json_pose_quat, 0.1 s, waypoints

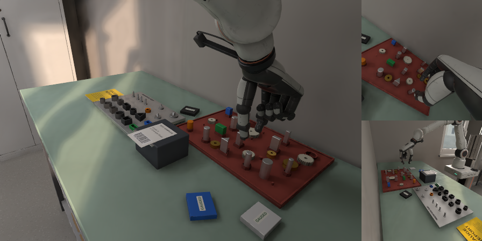R 726 -63 126, -2 1 -100, 100 -1 -2, 21, tips 21 37 176, 22 96 178, 9 62 106, -15 57 94, -31 56 84. Base. Camera 278 -319 394, 57 68 -46, 78 -63 3
{"arm": {"position": [0.726, -0.063, 0.126], "rotation": [0.008, -0.711, -0.703, 0.002], "gripper": 0.021, "thumb": [0.021, 0.037, 0.176], "index": [0.022, 0.096, 0.178], "middle": [0.009, 0.062, 0.106], "ring": [-0.015, 0.057, 0.094], "little": [-0.031, 0.056, 0.084]}, "base": [0.000, 0.000, 0.000]}

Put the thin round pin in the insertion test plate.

{"arm": {"position": [0.769, -0.125, 0.111], "rotation": [0.000, -0.707, -0.707, 0.000], "thumb": [0.021, 0.036, 0.176], "middle": [0.009, 0.062, 0.105], "little": [-0.030, 0.055, 0.085]}, "base": [0.000, 0.000, -0.001]}
